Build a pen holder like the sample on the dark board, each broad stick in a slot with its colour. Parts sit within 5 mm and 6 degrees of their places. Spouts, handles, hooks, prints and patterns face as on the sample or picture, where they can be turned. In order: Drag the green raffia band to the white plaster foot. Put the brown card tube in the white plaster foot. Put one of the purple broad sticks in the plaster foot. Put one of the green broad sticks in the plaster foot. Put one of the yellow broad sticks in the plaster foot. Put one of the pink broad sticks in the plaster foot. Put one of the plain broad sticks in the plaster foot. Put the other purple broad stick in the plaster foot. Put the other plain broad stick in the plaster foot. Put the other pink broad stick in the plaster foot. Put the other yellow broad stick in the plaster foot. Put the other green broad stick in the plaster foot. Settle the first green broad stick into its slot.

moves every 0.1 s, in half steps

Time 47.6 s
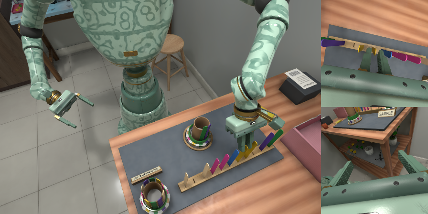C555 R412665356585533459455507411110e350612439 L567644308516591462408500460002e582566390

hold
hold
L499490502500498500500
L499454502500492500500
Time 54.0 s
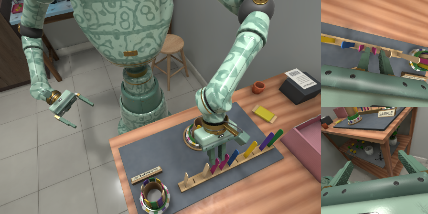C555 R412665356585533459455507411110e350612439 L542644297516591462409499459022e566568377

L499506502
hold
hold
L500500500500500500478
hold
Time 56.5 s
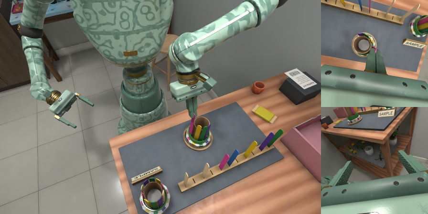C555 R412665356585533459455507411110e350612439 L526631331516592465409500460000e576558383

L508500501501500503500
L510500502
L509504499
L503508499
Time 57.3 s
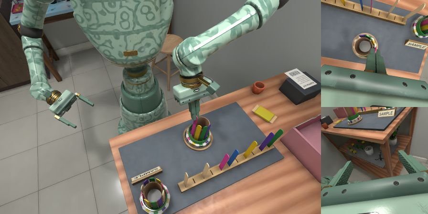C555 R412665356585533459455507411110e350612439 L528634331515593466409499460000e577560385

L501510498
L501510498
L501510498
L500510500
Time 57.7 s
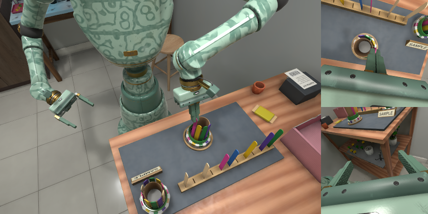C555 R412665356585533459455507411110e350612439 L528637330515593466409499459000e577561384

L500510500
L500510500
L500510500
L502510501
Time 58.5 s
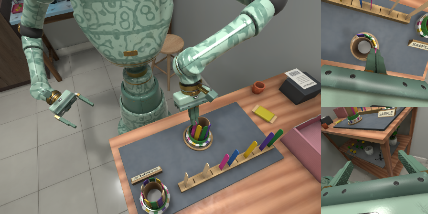C555 R412665356585533459455507411110e350612439 L528642330515593466409500459000e576564384

L500508500
hold
hold
L500500500500500500522
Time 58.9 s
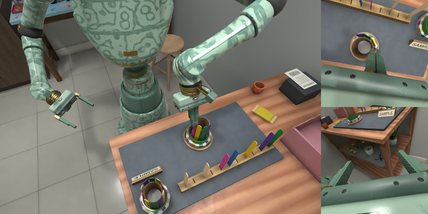C555 R412665356585533459455507411110e350612439 L528642330515593466409500459000e576565384

hold
hold
L500498500
hold
L500476500
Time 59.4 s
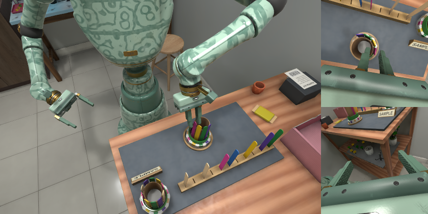C555 R412665356585533459455507411110e350612439 L528642330515593466409500459022e576565384

L500442500e509464504
L494440476498500499500e493462489
L484468434
L476490405498500499500
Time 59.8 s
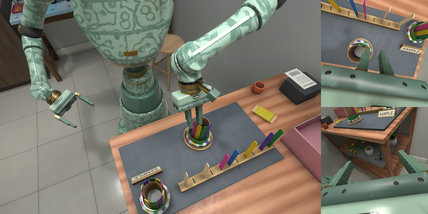C555 R412665356585533459455507411110e350612439 L526632320515592465409499459022e574559381

L473496400496500499500
L475498403
L475500403496500499500
L475508403
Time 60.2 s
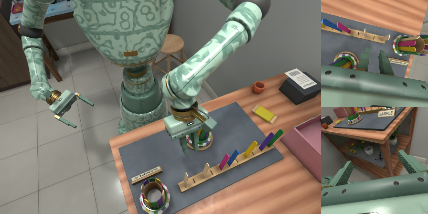C555 R412665356585533459455507411110e350612439 L520633298516592463409500459022e559562371

L476516405496500499500
L483530436
L493546474496500499500
L500548494
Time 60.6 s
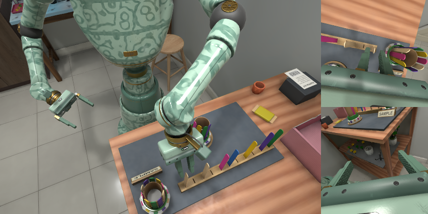C555 R412665356585533459455507411110e350612439 L518640287517591463409500459022e544568366

L502536501496500499500
L499520502
hold
hold
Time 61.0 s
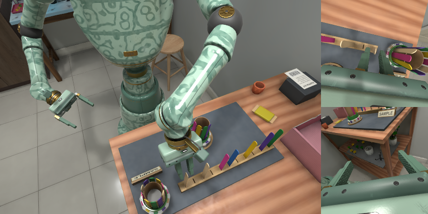C555 R412665356585533459455507411110e350612439 L518644287517591461409500459022e543571366

hold
L502500501500500500478
hold
L500498500
hold
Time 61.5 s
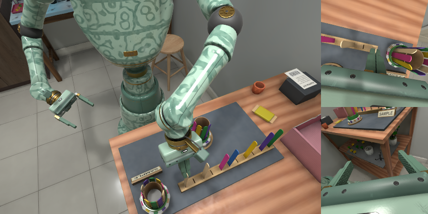C555 R412665356585533459455507411110e350612439 L518644286517591461409500459000e543571366

hold
L499474502500504500500
L499434502500510500500
L495426526502518501500
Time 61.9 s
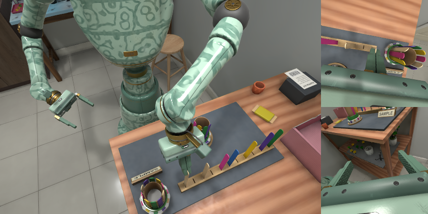C555 R412665355585533459455507411110e350612439 L517635287515591460407500464000e546567366

L482448559502522501500
L488474583502524501500
L503490593503524499500
L518500594503524499500
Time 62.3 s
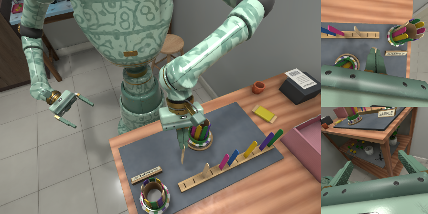C555 R412665356585533459455507411110e350612439 L516630305508591459402500482000e561560372

L521502593502524501500
L520502595504524501500e566488551
L521502598504524500500e561486553
L521502593503526499500
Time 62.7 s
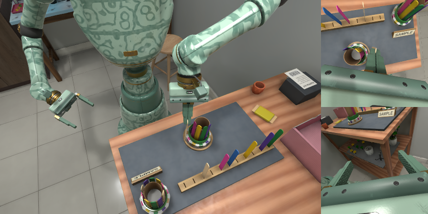C555 R412665356585533459455507411110e350612439 L520629326500591459400500500000e577558384

L519504586502526501500
L523506564504524501500
L531508531503524499500
L526508510503518499500
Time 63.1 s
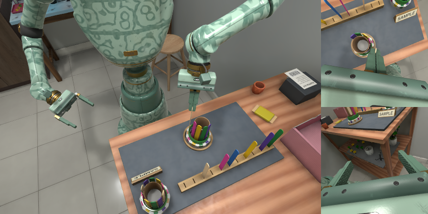C555 R412665356585533459455507411110e350612439 L526631337492592461402500519000e586558395

L512504502502508501500
hold
hold
L500500500
L503500497502500501500
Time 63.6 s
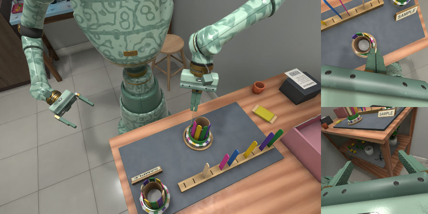C555 R412665356585533459455507411110e350612439 L527631337491592461402499521000e587558397

L508502496
L508502495502500501500
L506506496
L501508498
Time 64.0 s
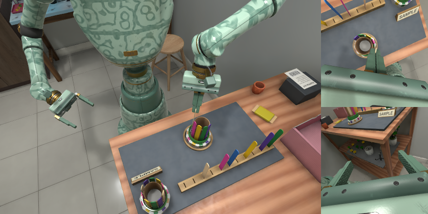C555 R412665356585533459455507411110e350612439 L528632336491592463402498521000e588558397

L498510499
L499510497
L499510497
L499510497
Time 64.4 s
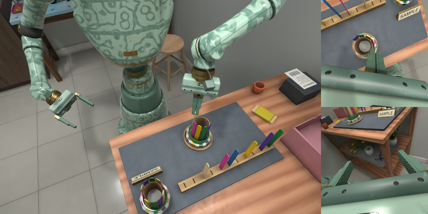C555 R412665356585533459455507411110e350612439 L528634335491592463402498521000e587559396

L499510497
L501510498
L500510500
L498510499
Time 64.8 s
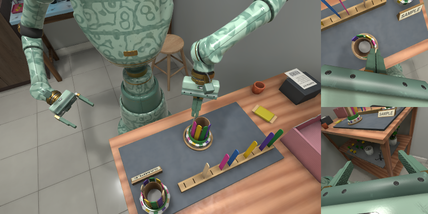C555 R412665356585533459455507411110e350612439 L528637335491592463402499521000e586561396

L500510500
L500510500
L500510500
L500510500
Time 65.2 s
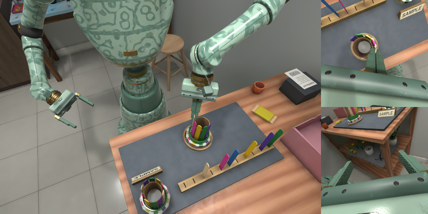C555 R412665356585533459455507411110e350612439 L528639335491592463402499521000e586562395

L500510500
L500510500
L500510500
L500510500e499500497
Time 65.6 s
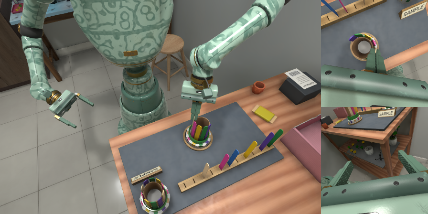C555 R412665356585533459455507411110e350612439 L528642335491592463402499521000e586563395

L500506500e498494495
Le499498497
hold
hold
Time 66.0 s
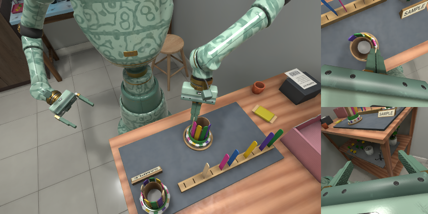C555 R412665356585533459455507411110e350612439 L528642335491592463402499521000e585563394

L500500500500500500522
hold
hold
hold
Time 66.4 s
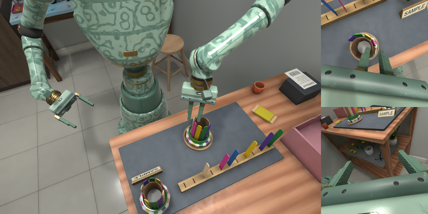C555 R412665356585533459455507411110e350612439 L528642335491592463402499521022e585563394

L499494502500498500500
L502466501500492500500
L507438498498484499500
L538450491498480499500
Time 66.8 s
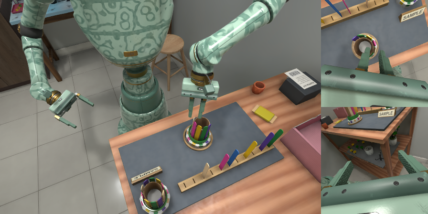C555 R412665356585533459455507411110e350612439 L528635334493592462401499514022e586560395

L574478481500480500500
L595492476498480499500
L596496476498480499500
L595496476498480499500e518494532
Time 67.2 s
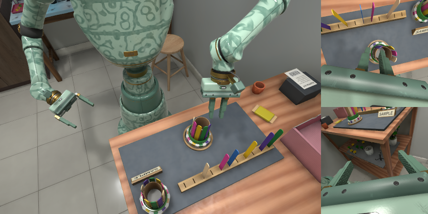C555 R412665356585533459455507411110e350612439 L547632330500592461400499499022e591559403

L593498475498480499500e512492524
L595500476498478499500
L594500478498478499500
L595502476498480499500
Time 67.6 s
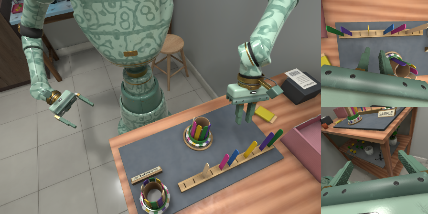C555 R412665356585533459455507411110e350612439 L568632324506591460402499483022e593558408

L592506477498480499500
L591510479496478499500
L582514480496480499500
L552532487499480497500
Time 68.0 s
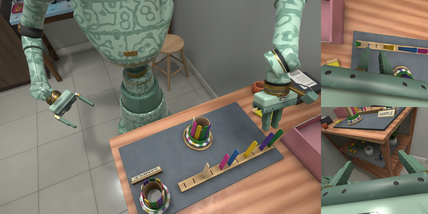C555 R412665356585533459455507411110e350612439 L588635320513591460405499467022e593560408

L518548498499482497500
L502544501498488499500e492514486
L497528501e495506492
L497512501
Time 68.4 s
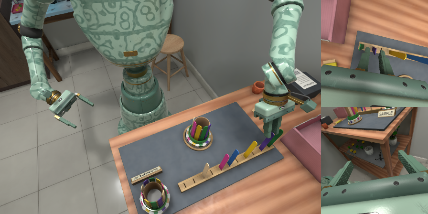C555 R412665356585533459455507411110e350612439 L591643319517590461409499459022e592563405

hold
L500500500
hold
L500500500500500500478
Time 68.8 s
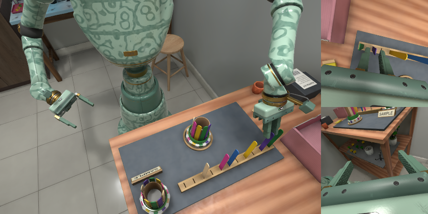C555 R412665356585533459455507411110e350612439 L591644319517590461409499459021e592563405

hold
hold
hold
L499494502
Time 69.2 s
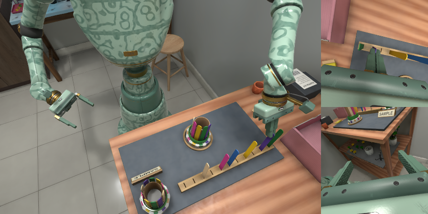C555 R412665356585533459455507411110e350612439 L591644319517590461409499459000e592563405

L499462502500506500500
L497426507501514498500
L483428534501524498500
L464454561502532501500
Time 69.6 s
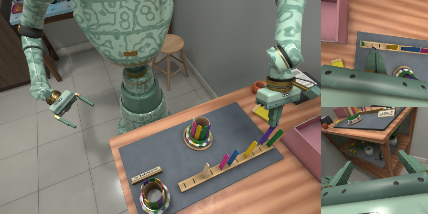C555 R412665356585533459455507411110e350612439 L588631324512590459404500472000e595559411

L442480564502536501500
L423494550502538501500
L414500542504538500500
L412502542504538500500
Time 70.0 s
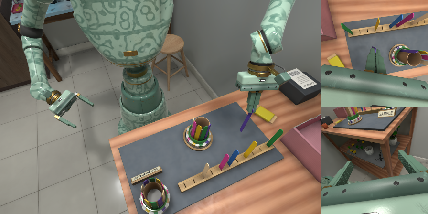C555 R412665356585533459455507411110e350612439 L571630335500591459400500500000e598558420

L412502542502538501500
L412502542502538501500e500496500
L412500542502538501500e498492493
L412500540502538501500
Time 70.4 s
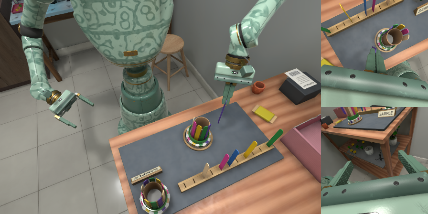C555 R412665356585533459455507411110e350612439 L551630344489591461404500529000e598557420

L409500536504538501500
L410500530504538500500
L416500507503536499500
L426500481502536501500
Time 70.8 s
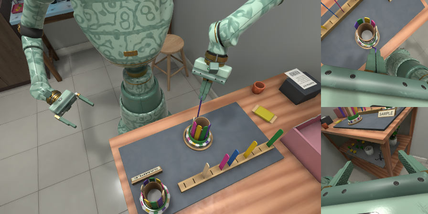C555 R412665356585533459455507411110e350612439 L532630347479592467416500554000e596557412

L457504467502538501500
L492506465502536501500
L506502479499522502500
L505500493499508502500
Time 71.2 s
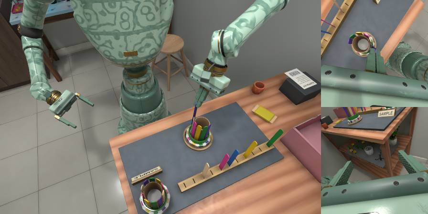C555 R412665356585533459455507411110e350612439 L530631341472592473429499571000e592557405

hold
hold
hold
L503500497501502498500
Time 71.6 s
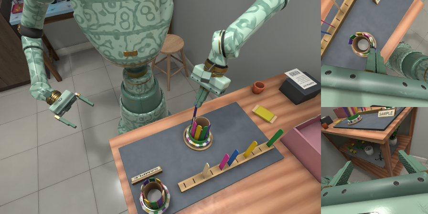C555 R412665356585533459455507411110e350612439 L530631341472592474430499571000e592557405

L505500493503504499500
L504500491503504499500
L504502491503504499500
L505502493
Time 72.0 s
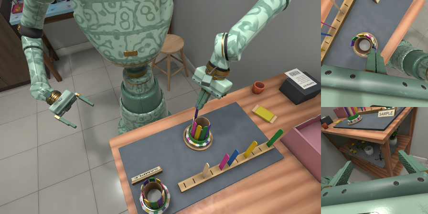C555 R412665356585533459455507411110e350612439 L531631339472593476432498573000e591557403

L501506496500502500500
L498510499
L498510499
L498510499
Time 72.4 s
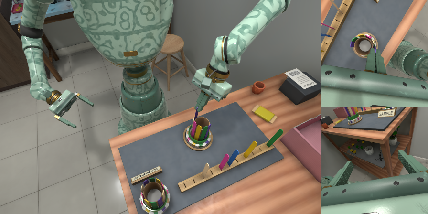C555 R412665356585533459455507411110e350612439 L531633339471593476433498574000e591558402

L498510499
L498510499
L498510499
L498510499
